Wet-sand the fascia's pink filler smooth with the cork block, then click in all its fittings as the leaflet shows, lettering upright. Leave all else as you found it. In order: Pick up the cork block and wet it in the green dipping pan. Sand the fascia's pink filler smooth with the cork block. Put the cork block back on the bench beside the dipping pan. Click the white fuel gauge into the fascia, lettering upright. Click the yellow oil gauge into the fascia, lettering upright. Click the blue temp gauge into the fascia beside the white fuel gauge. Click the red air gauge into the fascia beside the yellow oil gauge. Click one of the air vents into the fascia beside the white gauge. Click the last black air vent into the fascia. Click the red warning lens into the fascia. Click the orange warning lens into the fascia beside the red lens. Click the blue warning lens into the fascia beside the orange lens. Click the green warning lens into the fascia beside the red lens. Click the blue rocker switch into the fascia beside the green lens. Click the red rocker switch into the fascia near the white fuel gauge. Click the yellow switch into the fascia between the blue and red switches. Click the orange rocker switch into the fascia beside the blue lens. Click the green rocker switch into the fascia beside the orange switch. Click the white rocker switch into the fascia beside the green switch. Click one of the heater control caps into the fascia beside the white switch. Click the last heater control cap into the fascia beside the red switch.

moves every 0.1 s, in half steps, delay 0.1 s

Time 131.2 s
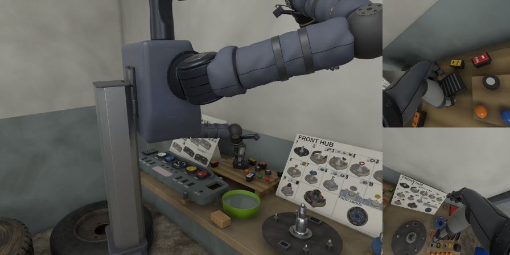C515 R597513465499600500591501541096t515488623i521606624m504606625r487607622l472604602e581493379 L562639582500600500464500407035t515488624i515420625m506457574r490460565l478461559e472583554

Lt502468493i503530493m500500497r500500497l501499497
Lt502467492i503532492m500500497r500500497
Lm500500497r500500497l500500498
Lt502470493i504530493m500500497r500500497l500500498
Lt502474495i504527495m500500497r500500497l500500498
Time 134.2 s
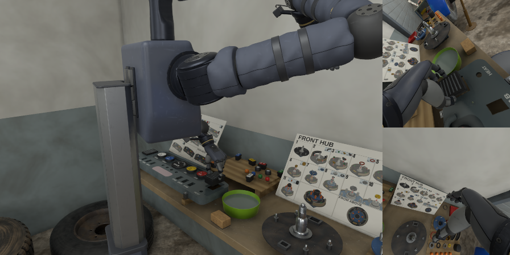C515 R597513465499600500591501541096t515488623i521606624m504606625r487607622l472604602e581493379 L523633527500600501437500577035t515487624i516421625m506455563r489457556l478458551e446553582

hold
hold
hold
L500502502498498498500
L502506502
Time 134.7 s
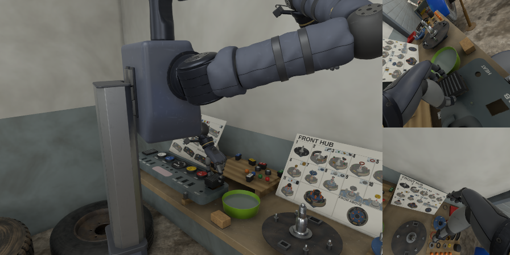C515 R597513465499600500591501541096t515488623i521606624m504606625r487607622l472604602e581493379 L523634527500600500436500577035t515487624i516421625m506455563r489457556l478458551e446553582

L502510500498498500500
L500510498
L500514500
L500516500t503476496r500499500
L500518498
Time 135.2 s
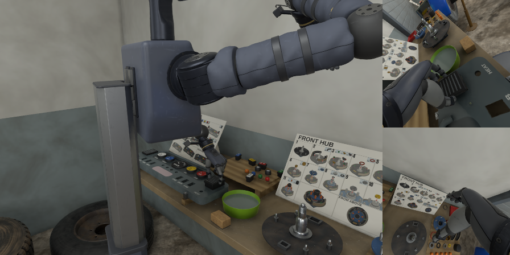C515 R597513465499600500591501541096t515488623i521606624m504606625r487607622l472604602e581493379 L523638527500600499435501576035t515487624i516421625m506455563r490457556l478458551e447555581

L500516498
L500512500
L498508500
hold
L500502500
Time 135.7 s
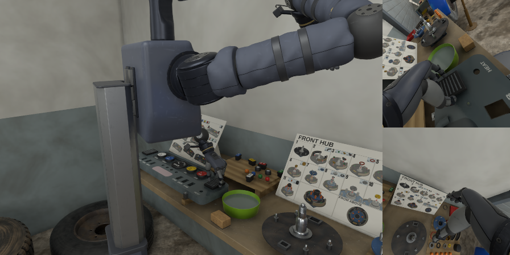C515 R597513465499600500591501541096t515488623i521606624m504606625r487607622l472604602e581493379 L523641527500600499435501576035t516488624i516421625m506455563r490457556l478458551e447556580

hold
hold
Lt501482498i501517498
Lt500494500i500506500
Lt500501500i500499500
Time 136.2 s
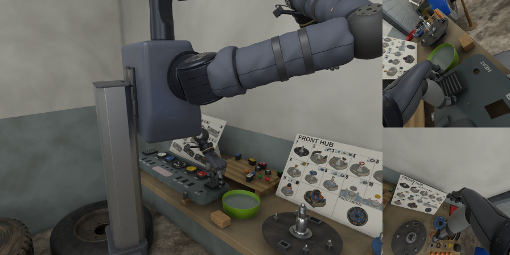C515 R597513465499600500591501541096t515488623i521606624m504606625r487607622l472604602e581493379 L523641527500600499435501576035t516488624i515420625m506455563r490457556l478458551e447556580

Lt500502500i500498500
Lt500503500i500497500
Lt500504500i500497500
Lt500507500i500494500m500501505r500502503l501502503
Lt499506500m500501506r500501503l500501503
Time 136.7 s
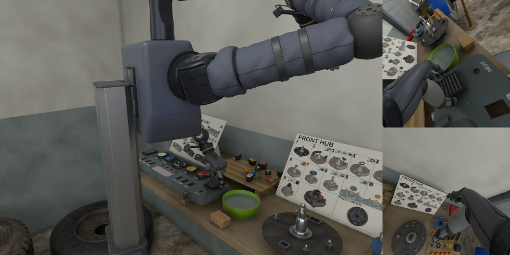C515 R597513465499600500591501541096t515488623i521606624m504606625r487607622l472604602e581493379 L523641527500600499435501576043t516493625i515415626m506456564r490457557l478459551e447556580

Lt499503500m500500506r500502507l501502505
Lt500499500m500500506r500500504l500501503
L500496500t500498500m500500505r500500504
L500478500m500500504r500500502l500500502
L500462500r500500502
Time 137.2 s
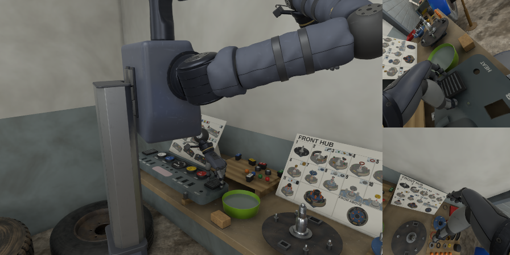C515 R597513465499600500591501541096t515488623i521606624m504606625r487607622l472604602e581493379 L523639527500600499435501576046t515495625i515412626m506456573r490459564l478460556e447556581

L498472500r500500502
L500490500t500497500i500504500r500501502l501501502
L500500500502500500500t500489500i500512500
Lt500489500
L500502500t500490500i500512500
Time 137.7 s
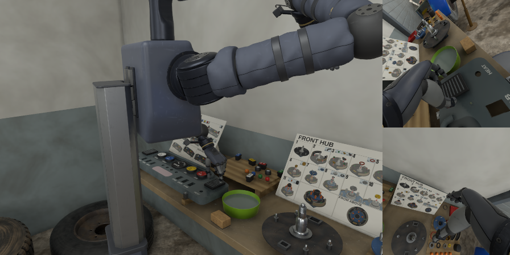C515 R597513465499600500591501541096t515488623i521606624m504606625r487607622l472604602e581493379 L523636527500600500435500576032t515486625i515422626m506456574r490460566l479461559e446554582

Lt500491500i500512500
L500502500t500491500i500505500
Lt500491500i500506500
L500502500t501492498i501511497m500500499r500500499l500499500
Lt500498500i500503500m499500500r501500500
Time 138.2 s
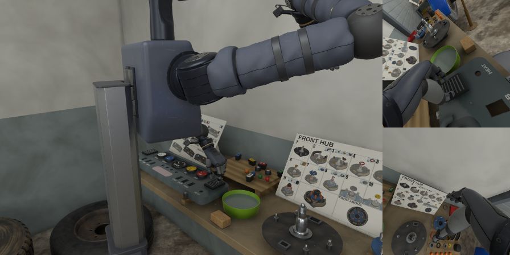C515 R597513465499600500591501541096t515488623i521606624m504606625r487607622l472604602e581493379 L523636527500600500435500576013t515473624i516435625m507456574r490460566l479461559e446554582

L500502500t500491498i501508498r500500499
L500502500t501481494i502517494m500500497r500500497l500500498
L500506500t499501501i499497501m500500501r499500500l500500501
L500510500t499508502r500500501
L500516500m500500502r500500502
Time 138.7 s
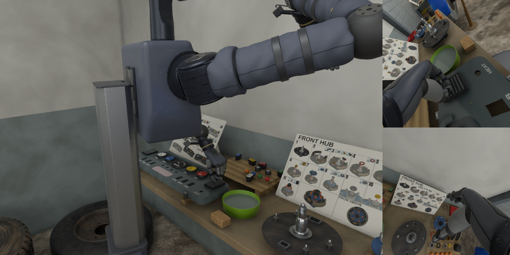C515 R597513465499600500591501541096t515488623i521606624m504606625r487607622l472604602e581493379 L523638527500600500435500576005t515468624i516439625m506456574r490460565l478461559e447555581

L500520500
L498522500
L496528502i499495501
L496528502t500501501i499494501
L496530502i499493501
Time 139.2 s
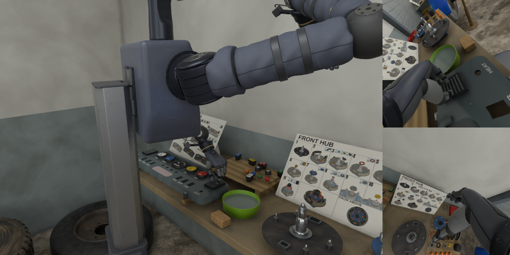C515 R596513464499600500591501541096t515488623i521606624m504606625r487607622l472604602e581493379 L523639526501600500435501576010t515472624i516438625m506456574r490460566l478461560e447556581

hold
Li499492501
Li499491501
Lt500501501
L496526502t500504501i498488502
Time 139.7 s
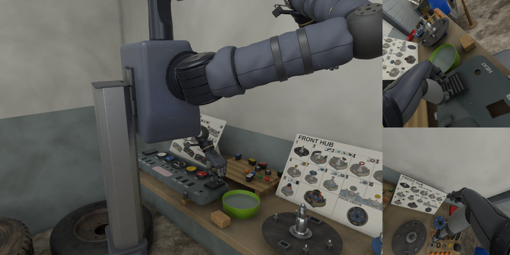C515 R596513464499600500591501541096t515488623i521606624m504606625r487607622l472604602e581493379 L523639527500600501435500576010t515471624i516436624m506456574r490460566l478461560e447556581

L496508500t500505501i498488502
L500484500t500506502i498488502
L514452501500494498500i499488502
L533434505500484498500t500501500i500501500
L565454509500468498500t500498499i501506499
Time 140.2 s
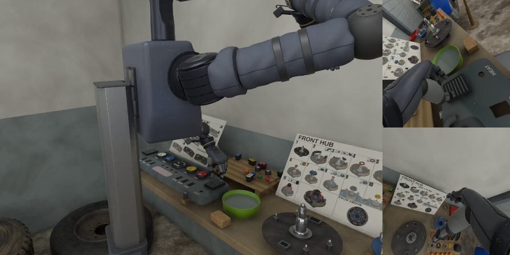C515 R597513465499600499591501541096t515488623i521606624m504606625r487607622l472604602e581493379 L527630527501600500431500573022t515477625i514424626m506456574r490460566l478461560e447553582

L598482516500452500500i501507499
L616496518500444500500i500505499
L620500522500444500500
L620500522500444500500
L618500522500442498500i500501500
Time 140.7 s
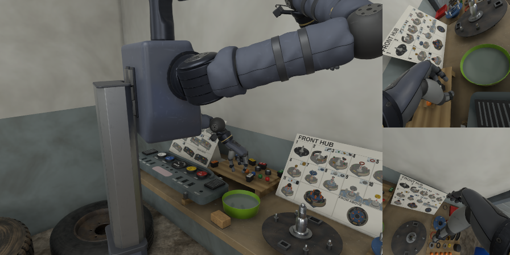C515 R597513465499600499591501541096t515488623i521606624m504606625r487607622l472604602e581493379 L556628532500600500405500532016t515475624i515431625m506456574r490460566l478461560e461569573

L614500519502442498500
L608500517502446500500
L594502516502454500500
L573510514502466500500
L541518507502480498500
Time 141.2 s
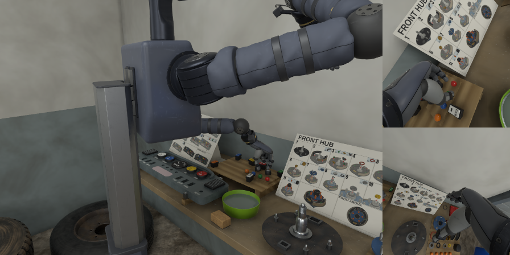C515 R597513465499600500591501541096t515488623i521606624m504606625r487607622l472604602e581493379 L583629536500600499401500487016t515475624i515431625m506456574r490460566l478461560e481579557

L512520503
L498516500
hold
hold
hold
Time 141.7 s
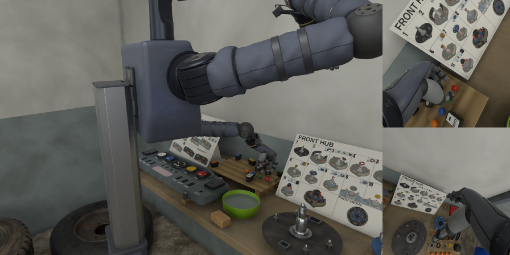C515 R596513465499600500591501541096t515488623i521606624m504606625r487607622l472604602e581493379 L584632536501600500401501484016t515475624i515431625m506456574r490460566l478461560e482581555

hold
hold
L500514502500500502500
L500530504
L502538502
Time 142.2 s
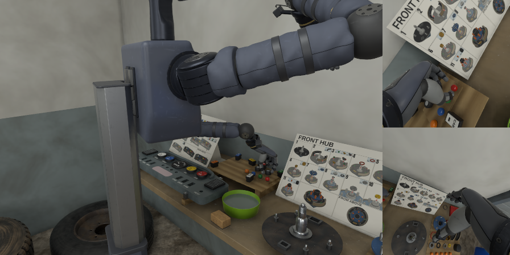C515 R597513465499600500591501541096t515488623i521606624m504606625r487607622l472604602e581493379 L585635537500600500401500484016t515475624i515431625m506456574r490460566l478461560e483581554

L502536500
L500528498
L498520500
L498510500
hold
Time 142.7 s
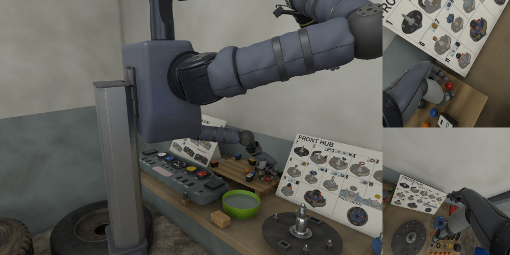C515 R597513465499600500591501541096t515488623i521606624m504606625r487607622l472604602e581493379 L585642537500600500401500484016t515475624i515431625m506456574r490460566l478461560e483582552

L500500500
Lt500496500i500504500
Lt500495500
Lt500495500i500505500
Lt500496500i500505500
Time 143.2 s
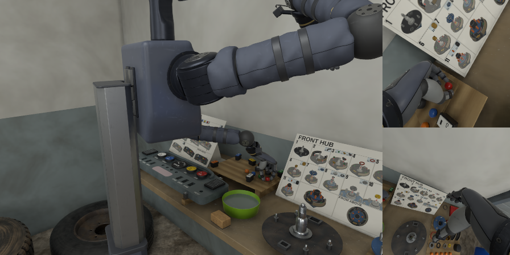C515 R597513465499600500591501541096t515488623i521606624m504606625r487607622l472604602e581493379 L585642537500600500401500484009t515470624i515435625m506456574r490460566l478461560e483582552

Lt500496499i500504499l501500499
Lt500491497i501509497m500500497r500500497l501500498
Lt501486496i502513496l501500497
Lt501487496m500500497r500500497
Lm500500497r500500497l501500497
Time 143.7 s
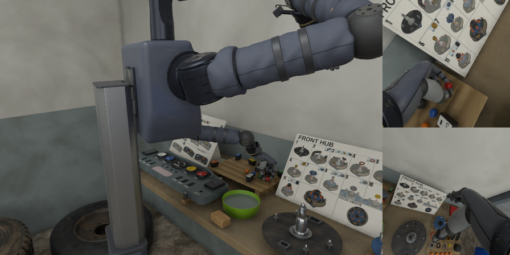C515 R597513465499600500591501541096t515488623i521606624m504606625r487607622l472604602e581493379 L585642537500600500401500484006t515468624i515438625m506456571r490460563l479461557e483582552

Lm500500497r500500497
Lm500500497r500500497l500500498
Lm500500497r500500497l500500498
hold
L500496500m500500497r500499497l500499498
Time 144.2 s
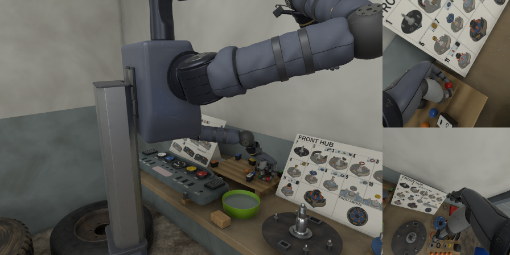C515 R597513465499600500591501541096t515488623i521606624m504606625r487607622l472604602e581493379 L585642537500600500401500484006t515468624i515438625m506456567r490460559l479460554e483582552

L500472500e501492514
L496448502m500500497l500499498e496486522
L473440510500502500500
L441446519500506500500m500499498r500499499l500499499
L406468530500512502500
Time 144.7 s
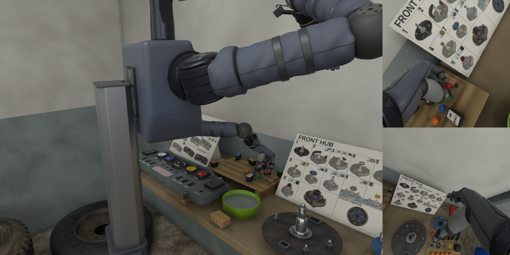C515 R597513465499600500591501541096t515488623i521606624m504606625r487607622l472604602e581493379 L579630539500600500401500486006t515467624i515438625m506456563r490459557l478459551e477579559

L383488538498516502500
L373498543498516500500r499498499
L373500543500516500500
L375502543500516500500
L375502541498516502500
